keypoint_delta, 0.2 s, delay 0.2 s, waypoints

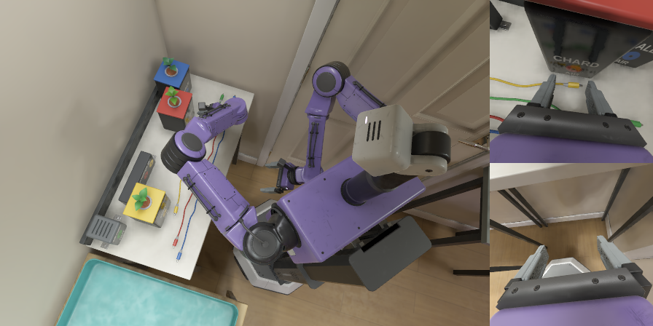R 184 1149 340, -66 74 14, 21 1 98, 94. L -90 1074 542, -65 74 16, 25 0 97, 58. Base. Camera 1967, 8 94 33, 100 -8 0

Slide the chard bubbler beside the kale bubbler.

R500499500 L478500503500499501500499501 B500500499
